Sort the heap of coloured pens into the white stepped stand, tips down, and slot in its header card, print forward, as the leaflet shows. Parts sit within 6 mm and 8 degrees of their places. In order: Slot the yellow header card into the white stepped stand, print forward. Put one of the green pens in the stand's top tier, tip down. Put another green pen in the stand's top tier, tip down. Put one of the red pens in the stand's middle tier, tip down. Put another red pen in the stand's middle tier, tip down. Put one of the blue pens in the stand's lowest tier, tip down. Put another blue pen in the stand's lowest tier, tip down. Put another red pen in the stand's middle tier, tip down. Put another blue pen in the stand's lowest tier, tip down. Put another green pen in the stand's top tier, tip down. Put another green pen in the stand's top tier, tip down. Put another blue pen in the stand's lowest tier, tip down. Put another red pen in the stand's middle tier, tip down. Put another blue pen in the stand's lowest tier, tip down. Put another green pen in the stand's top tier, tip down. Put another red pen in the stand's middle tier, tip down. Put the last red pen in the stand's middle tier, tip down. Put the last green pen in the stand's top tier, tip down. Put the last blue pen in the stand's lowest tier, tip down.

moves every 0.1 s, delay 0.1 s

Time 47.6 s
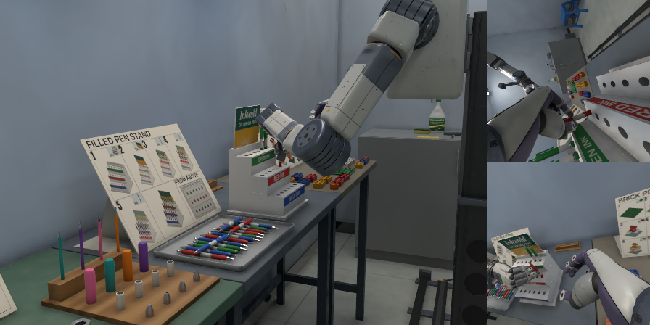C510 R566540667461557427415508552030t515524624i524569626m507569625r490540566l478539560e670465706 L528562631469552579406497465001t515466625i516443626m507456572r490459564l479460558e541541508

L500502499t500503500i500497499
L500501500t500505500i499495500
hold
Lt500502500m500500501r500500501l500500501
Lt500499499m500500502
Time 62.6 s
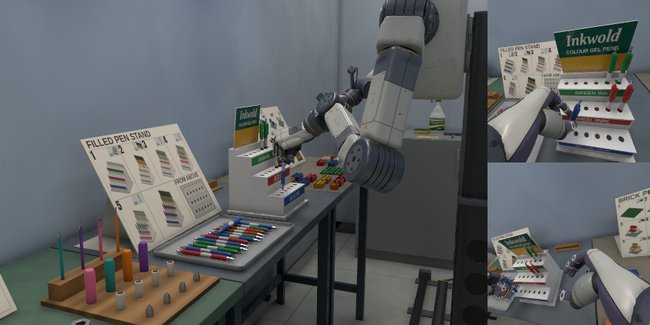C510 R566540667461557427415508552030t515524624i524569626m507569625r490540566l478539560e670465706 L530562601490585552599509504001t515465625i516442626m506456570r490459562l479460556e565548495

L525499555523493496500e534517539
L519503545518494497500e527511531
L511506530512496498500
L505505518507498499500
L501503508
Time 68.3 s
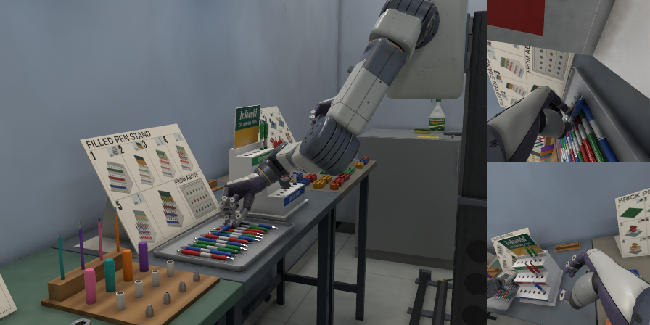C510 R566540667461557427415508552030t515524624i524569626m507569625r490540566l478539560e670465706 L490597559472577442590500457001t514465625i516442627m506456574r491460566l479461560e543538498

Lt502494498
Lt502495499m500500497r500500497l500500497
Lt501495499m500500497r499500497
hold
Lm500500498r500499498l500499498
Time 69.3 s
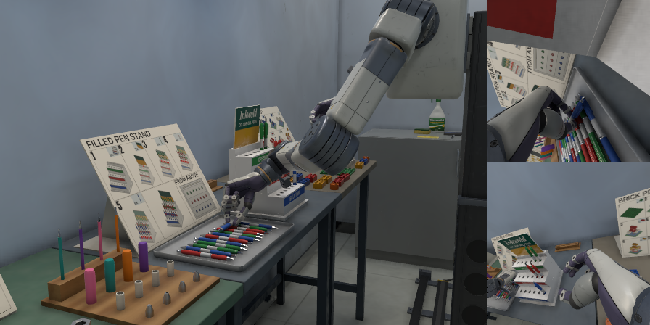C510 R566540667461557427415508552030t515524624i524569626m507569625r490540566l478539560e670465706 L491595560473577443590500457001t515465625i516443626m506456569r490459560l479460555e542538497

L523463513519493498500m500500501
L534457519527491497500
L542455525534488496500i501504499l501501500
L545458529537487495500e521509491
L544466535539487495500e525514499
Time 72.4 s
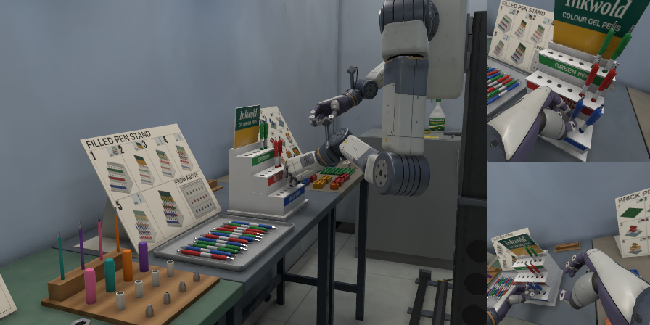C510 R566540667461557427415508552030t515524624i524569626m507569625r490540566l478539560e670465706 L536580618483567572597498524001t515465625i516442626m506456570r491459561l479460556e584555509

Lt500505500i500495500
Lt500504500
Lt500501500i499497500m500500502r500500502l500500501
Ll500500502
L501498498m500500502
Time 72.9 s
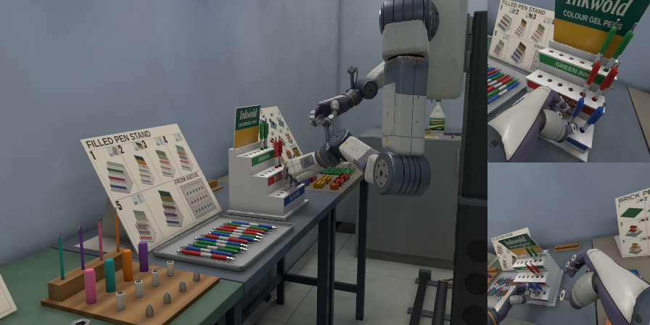C510 R566540667461557427415508552030t515524624i524569626m507569625r490540566l478539560e670465706 L536581618483568572597498524008t515470625i516437626m506456570r491459562l479460556e584555508

L501495494m500500502r499500502l500500502
L500492485498502501500i500501500m500500502l500500502
L496490473495507503500r500500502
L490490460492513506500m500500501r500501501e472482452
L483492449488520510500r500501501e457469436
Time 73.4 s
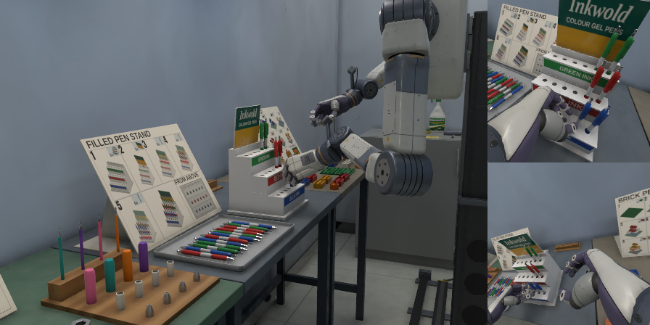C510 R566540667461557427415508552030t515524624i524569626m507569625r490540566l478539560e670465706 L536578613485569570598500521007t515469625i515437626m506456573r490459565l479461559e583554503

L477496443484526513500e447453429
L473500440482529515500e445438430
L471502438481531515500
L471503438480532515500
L471502437480532516500
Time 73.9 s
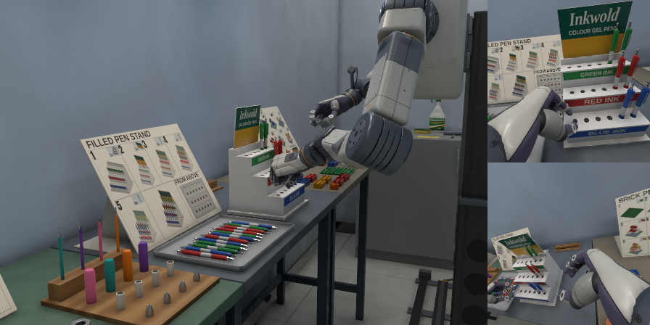C510 R566540667461557427415508552030t515524624i524569626m507569625r490540566l478539560e670465706 L525577585495584554595521476007t515469625i515438626m506456574r490460566l479461559e559530471

L471503437480532516500
L472503437480531516500
L472504439480531516500
L473504444482529517500
L474504452486526519500
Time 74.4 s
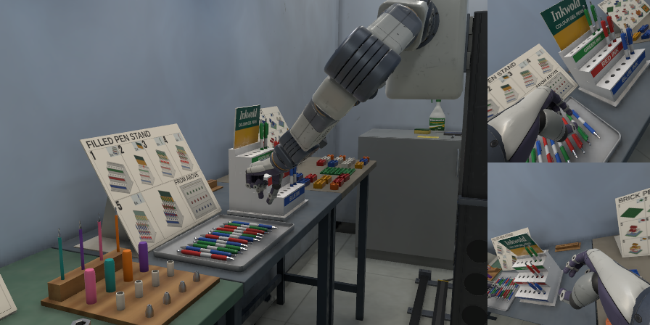C510 R566540667461557427415508552030t515524624i524569626m507569625r490540566l478539560e670465706 L511579553491596526560526424007t515469625i515438626m506456574r490460566l479461559e548495455

L477505460489522520500
L483506472493517516500
L487505481496512513500
L488504487497509511500
L489504488498507511500
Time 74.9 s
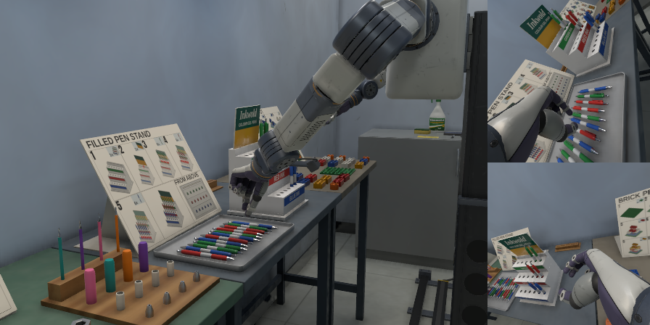C510 R566540667461557427415508552030t515524624i524569626m507569625r490540566l478539560e670465706 L500581536470594516523523406007t515469625i515438626m506456574r490460566l479461559e552489451

L488503488498508512500
L487505484498510514500
L478507476496516522500e530534500
L472511469495520528500e535546506
L469514464494522530500
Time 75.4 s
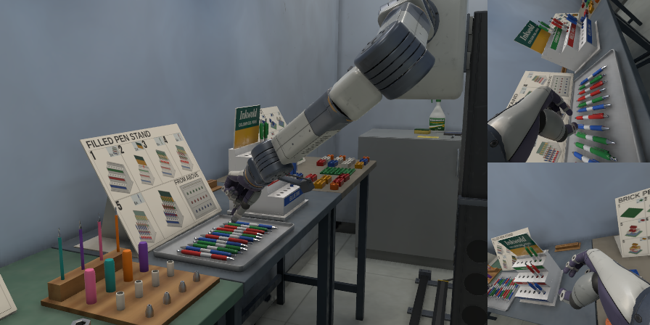C510 R566540667461557427415508552030t515524624i524569626m507569625r490540566l478539560e670465706 L492583528451585519500522403007t515469625i515438626m506456574r490460566l479461559e561499450

L470515465494521529500
L474516469494518525500
L481516476495514518500
L487513484495510511500
L493509490497505506500
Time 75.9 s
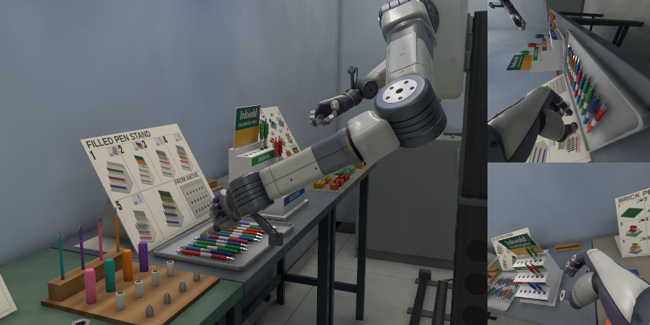C510 R566540667461557427415508552030t515524624i524569626m507569625r490540566l478539560e670465706 L478589513427560533462505407007t515469625i515438626m506456574r490460566l479461559e569519457

L498504496498502503500
hold
L500499500
hold
hold
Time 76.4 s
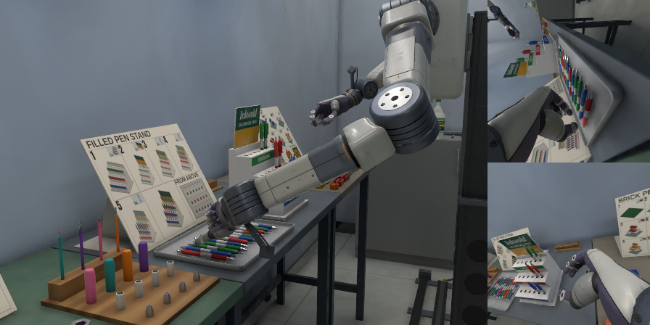C510 R566540667461557427415508552030t515524624i524569626m507569625r490540566l478539560e670465706 L476591511426557535458500409007t515469625i515438626m506456574r490460566l479461559e568521459

hold
L499509499
L498518498
L499520499
L499515499
L499510498
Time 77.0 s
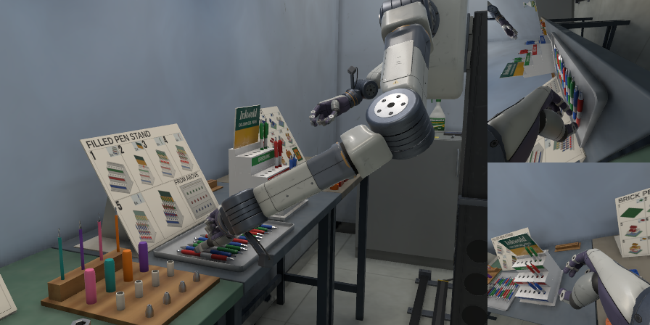C510 R566540667461557427415508552030t515524624i524569626m507569625r490540566l478539560e670465706 L476597510426557535458500409007t515469625i515438626m506456574r490460566l479461559e567524462

L499506497t500494500i501506500
L499504496
L499503497t500494500i501507500
Lt500498499i500504499
L499502499t501495498i501507497m500500499r500500499l500500499
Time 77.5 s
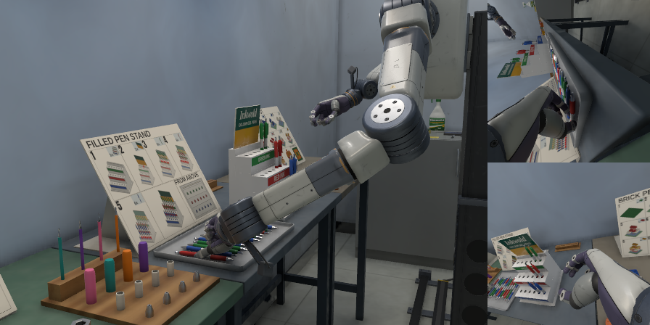C510 R566540667461557427415508552030t515524624i524569626m507569625r490540566l478539560e670465706 L475599509426557535458500409001t515465625i516441627m506456574r490460566l479461559e566526464

Lm500500497r500500497l500500498
Lt501494499i501508498
Lm500500497r500500497l501500497
Lm500500497r500499498
hold
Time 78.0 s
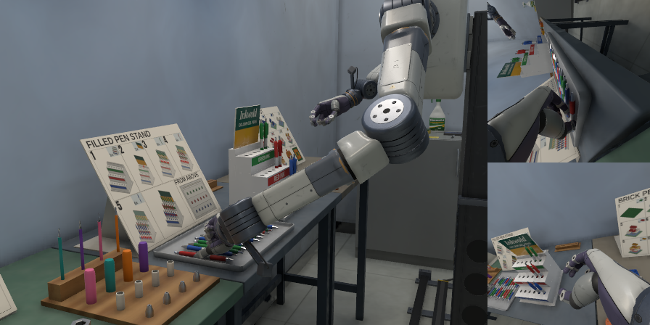C510 R566540667461557427415508552030t515524624i524569626m507569625r490540566l478539560e670465706 L475600509425557535458500409000t515464625i516443626m506456571r490460563l478460557e566526464

hold
L500500500
L502498499500498499500
L505494498500496498500
L512490497499490497500
L522489495499483496500
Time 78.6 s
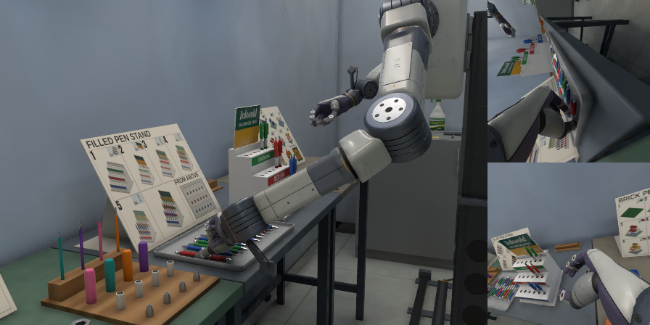C510 R566540667461557427415508552030t515524624i524569626m507569625r490540566l478539560e670465706 L476599508425558533460500408000t515465625i516444626m507456569r490459562l479460556e567525463

L532493494499476494500
L536497493499472493500
L531500493499474491500t500497499i500503499
L523502494499480487500t499500500i500500501
L511502497500488481500t500502500i500498500
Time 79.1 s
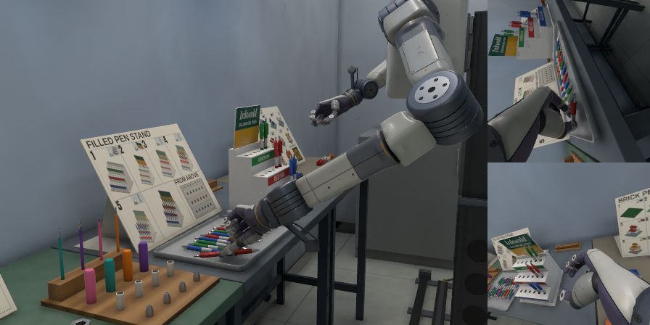C510 R566540667461557427415508552030t515524624i524569626m507569625r490540566l478539560e670465706 L490596504425567503496501400000t515465625i516444626m507456569r490459562l479460556e583515453

L501502501501495474500t500504500i499496500
L495501501502499471500t500506500i499493499m500500502r500500501l500500501
L493499497502500472500t500504499i499495499m500501503r500500502l500500502e441463506
L494498496502500473500t500501499m500501503e463483509
L495498497502500471500t500499500m500500502r500500502l500500502e477504511
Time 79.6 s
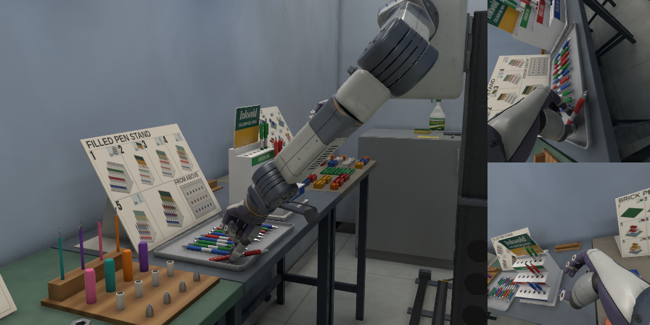C510 R566541667461557427415508552030t515524624i524569626m507569625r490540566l478539560e670465706 L492598504458590498507501400008t515471625i515438626m507456570r490459563l479460557e559494449

L494499497502500466500t500498500m500500502r500500502l500500502e481522516
L493501498503499461500m500500502r500500502
L491502499503499460500i500501500
L491502500503500462500i500501500
L493502501502500466500
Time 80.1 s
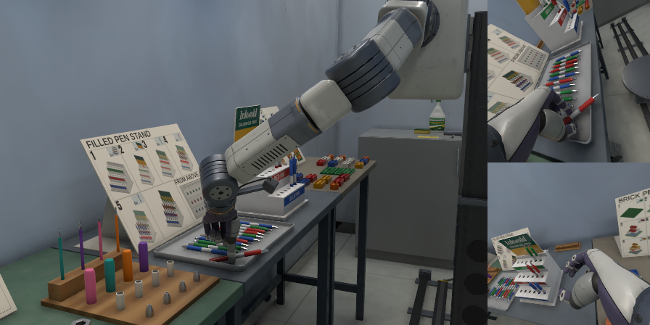C510 R566540667461557427415508552030t515524624i524569626m507569625r490540566l478539560e670465706 L491598502513599502508501400007t515469625i515437625m507457574r490459565l478461559e547505459

L495501502502500472500t500494500i500505500
L497501503501500481500
L499501503501501489500i501506500
Lt500499500
Lt501495498i501505498
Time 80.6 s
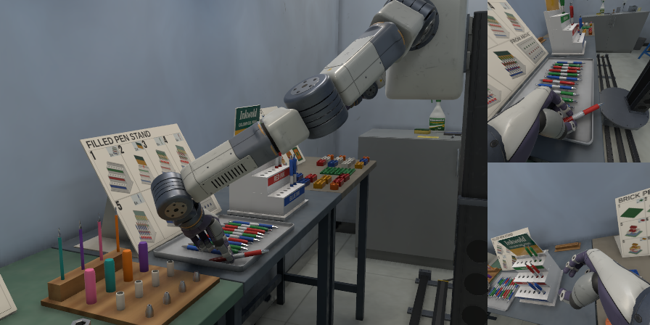C510 R566540667461557427415508552030t515524624i524569626m507569625r490540566l478539560e670465706 L490598502552585504508500400001t515465625i516441626m507457574r490459566l478461559e532517480

L500501500500500500500m500500497r500500498l501500498
Lt501493498i501505498r500500497
L500500500t500494499m500500497l500500497
Li501506499m500500497r500500497
Lr500499498l500499498
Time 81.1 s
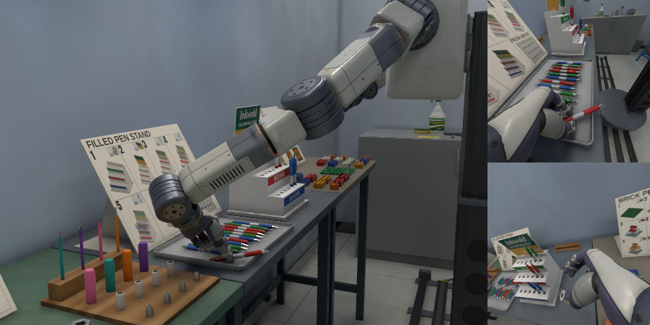C510 R566540667461557427415508552030t515524624i524569626m507569625r490540566l478539560e670465706 L490598503553585504507500400000t515464624i516442625m507457571r490459563l479460557e532517481

L500499500
L500496501t500496499i500505499
L501490503501501501500
L503480510503503504500t501496499i500504499m500500501r500500501l500501501
L507471520506505509500
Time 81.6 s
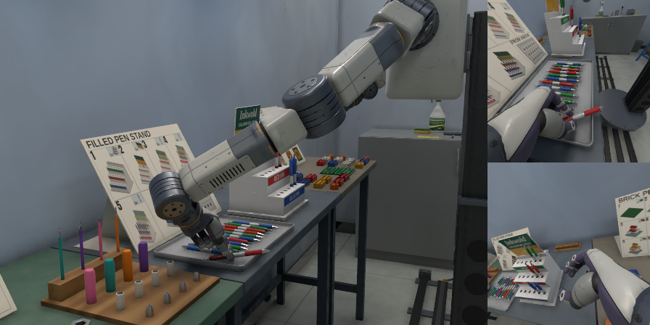C510 R566540667461557427415508552030t515524624i524569626m507569625r490540566l478539560e670465706 L491597503553585504507500400000t514464625i516442626m507457569r490459561l479459555e533516479

L512464533509508514500t501497499m500500502r500501502
L516460543512511518500l501500501
L519457552514513522500i501503499
L520457557516514524500m500500501
L521458559517515525500l500500501
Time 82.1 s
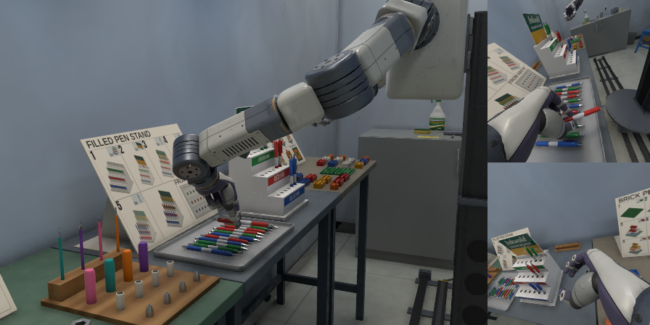C510 R566540667461557427415508552030t515524624i524569626m507569625r490540566l478539560e670465706 L496580519531594511490515402000t515465625i516442626m507457571r490460563l479460557e542505463

L521459559517516525500i500503499
L521459558517516525500r500500501
L520460559517516525500
L520464561517516525500
L520469563517516525500
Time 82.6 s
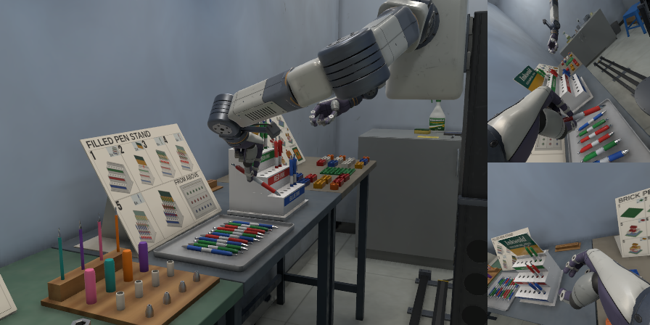C510 R566540667461557427415508552030t515524624i524569626m507569625r490540566l478539560e670465706 L505560549497594533456528415000t515464625i516442626m507457571r490460564l479460558e545498457

L520476564517515525500
L520483565517515525500
L520489568517516526500
L519493568516516526500
L518496568516515525500
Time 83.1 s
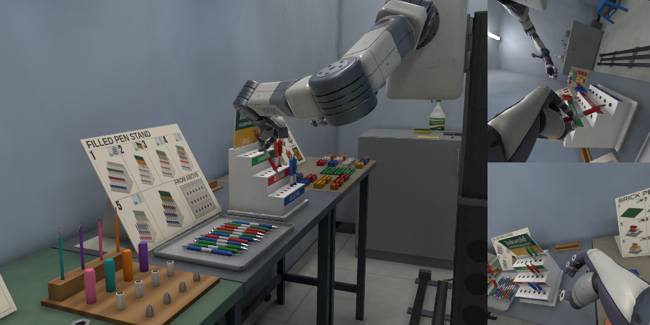C510 R566540667461557427415508552030t515524624i524569626m507569625r490540566l478539560e670465706 L514549581473574561424523439000t515464625i516442626m507457571r490460564l479460558e542511466

L517498566515514523500
L514501557513512519500
L511503546510509515500
L507505530507506510500
L503505518504503506500
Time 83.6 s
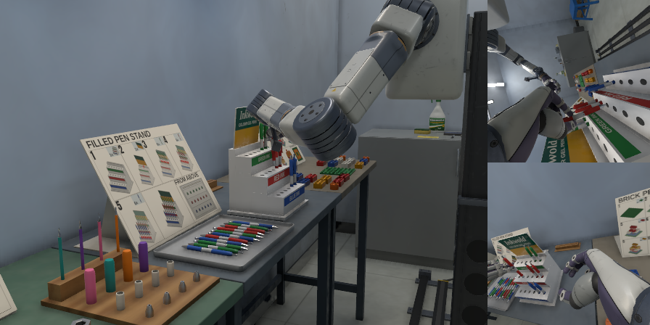C510 R566540667461557427415508552030t515524624i524569626m507569625r490540566l478539560e670465706 L521547612467546582408504461000t515464625i516442626m507457571r490460564l479460558e538529487

L501503507
L500501502
hold
hold
L500504499499501501500
L500508499
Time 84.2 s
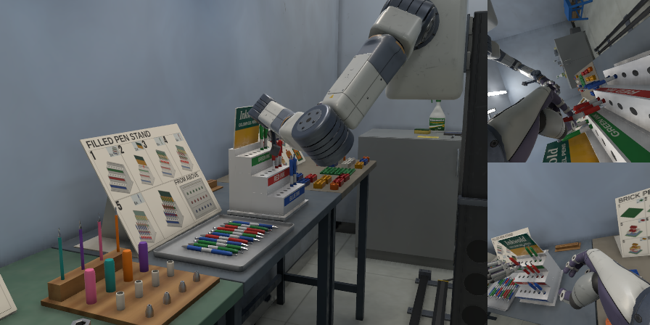C510 R566540667461557427415508552030t515524624i524569626m507569625r490540566l478539560e670465706 L522548617467541585407500463000t515464625i516442626m507457571r490460564l479460558e538532491

L500512499499501501500
L500516500
L500523501498500500500
L500527502497500499500
L500525502497500499500
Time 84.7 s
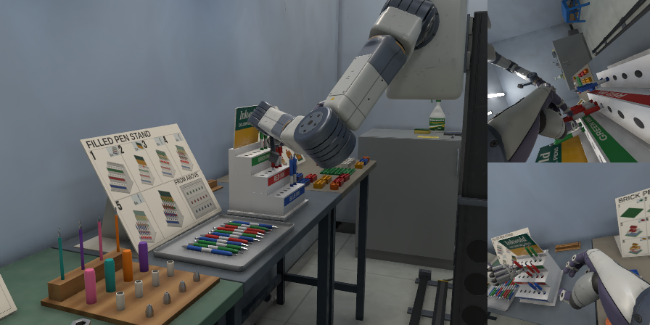C510 R566540667461557427415508552030t515524624i524569626m507569625r490540566l478539560e670465706 L522555616467542584407499465000t515464625i516442626m507457571r490460564l479460558e540533492

L499519501t500498499
L500512500t500499500i500501500
Lt500501500i500499500
L500502500t500503500i500497500
Lt500505500i499495500
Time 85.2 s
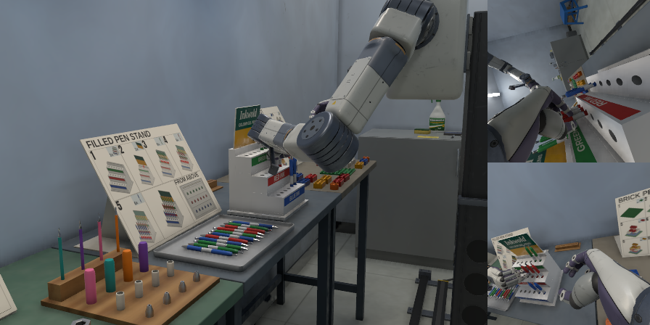C510 R566540667461557427415508552030t515524624i524569626m507569625r490540566l478539560e670465706 L522563617468545583406498465001t515465625i516441626m507457571r490460564l479460558e541535494

hold
Lt500502500m500500501r500500501l500500501
Li500500499m500500502
L501498497r500500501e503501499
L502495494r500500501l500500501
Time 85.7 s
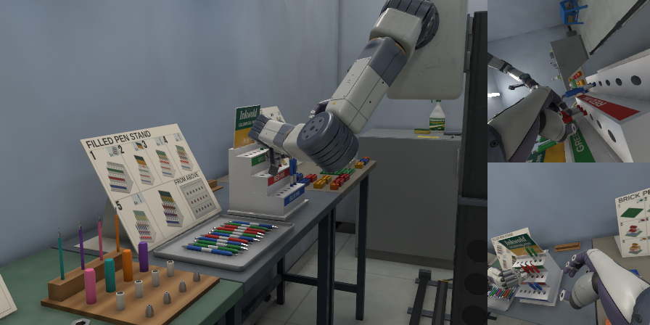C510 R566540667461557427415508552030t515524624i524569626m507569625r490540566l478539560e670465706 L522563617468545583406498465008t515469625i515437626m507457572r490460565l479460558e541536494

L502493486500499499500m499500501
L500492476499497498500t500499500
L495496463498494497500
L490501451498490496500
L484508443498488495500
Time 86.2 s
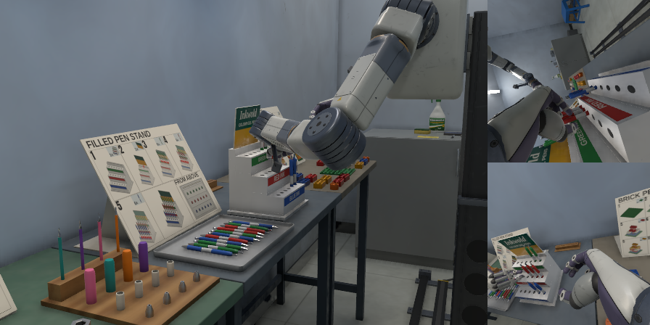C510 R566540667461557427415508552030t515524624i524569626m507569625r490540566l478539560e670465706 L522561608465547581408500461007t515469625i515438625m506456574r490460566l478460559e544532485

L479514438497486495500
L476517438497485495500
L474519438497485496500
L473520438498485498500
L471521439498485499500
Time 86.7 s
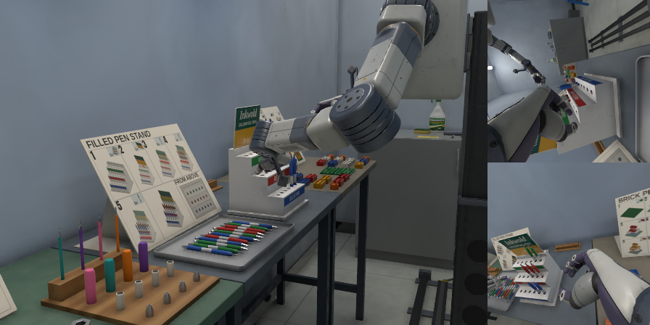C510 R566540667461557427415508552030t515524624i524569626m507569625r490540566l478539560e670465706 L511567578452554570420505441006t515468625i515438625m506456574r490460566l478460559e554520465

L471521439498485500500e525490482
L471521440498485501500e524495487
L472521439498485501500e523497490
L471521440497485500500e519500494
L471522440497486500500e516504498
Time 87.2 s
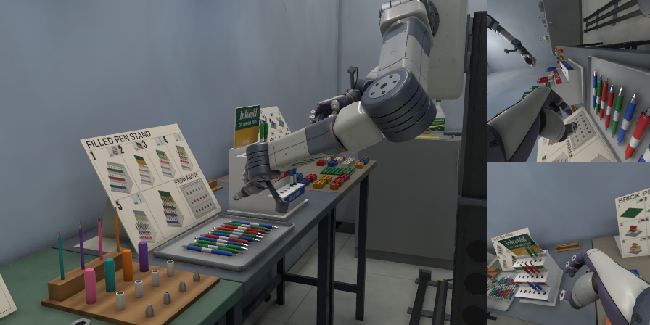C510 R566540667461557427415508552030t515524624i524569626m507569625r490540566l478539560e670465706 L496577547437556554437503423006t515468625i515438625m506456574r490460566l478460559e565515456

L472523442498486500500e513507501
L475522448498487501500
L480520457498489500500
L485517469499493500500
L491512481499496500500
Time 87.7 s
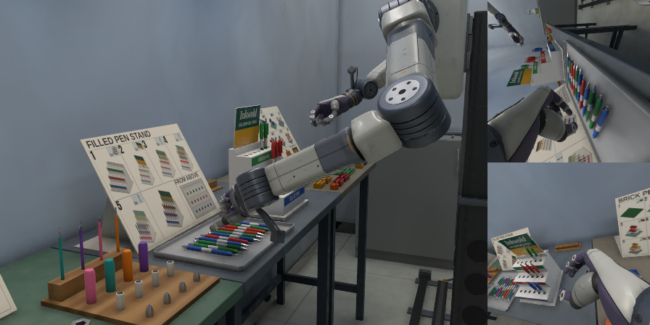C510 R566540667461557427415508552030t515524624i524569626m507569625r490540566l478539560e670465706 L483588520427557537455501411006t515468625i515438625m506456574r490460566l478460559e571518456

L496508491
L499503497
L500501499500499500500
hold
hold
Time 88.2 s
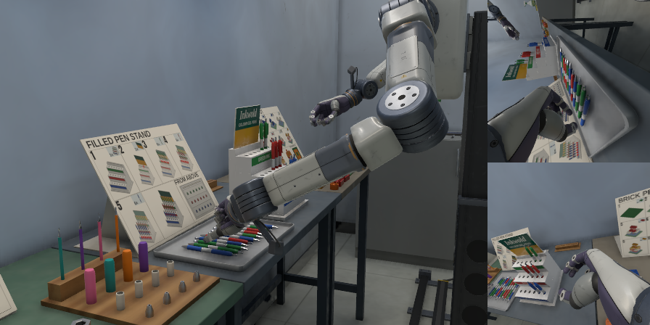C510 R566540667461557427415508552030t515524624i524569626m507569625r490540566l478539560e670465706 L481592515425557534459500409006t515468625i515438625m506456574r490460566l478460559e571520458

L500508501500501500500
L500516501
L500518501
L500515500
L499510498
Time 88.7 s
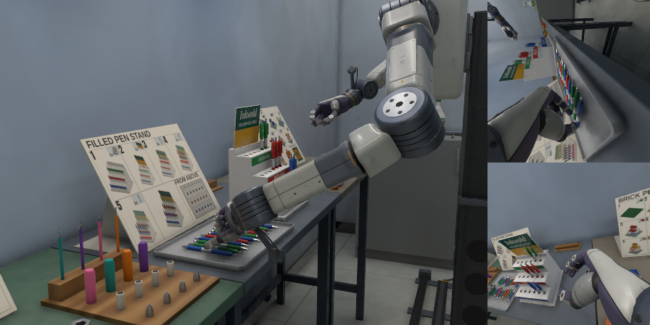C510 R566540667461557427415508552030t515524624i524569626m507569625r490540566l478539560e670465706 L481596515426557534458500409006t515468625i515438625m506456574r490460566l478460559e571523460

L498508496t500494500i500504500
L498505495
L498504496t500494500i500504500
Lt500494499i500505500
Lt501496499i501504499m500500499
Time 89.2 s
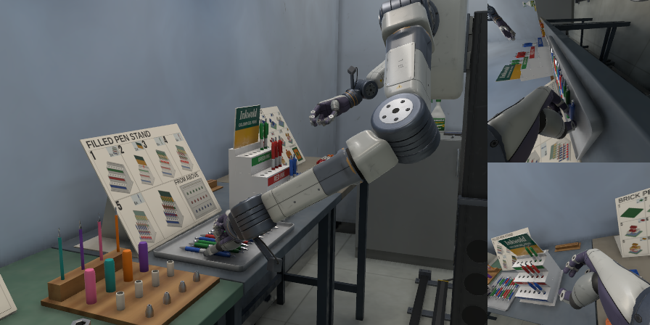C510 R566540667461557427415508552030t515524624i524569626m507569625r490540566l478539560e670465706 L480600513426557534458500409000t515464625i515440626m506457574r490460566l478460559e570526462

Li501505498m500500497r500500498l501500498
Lr500500497
Lm500500497l500500497
Lm500500497r500500497
hold
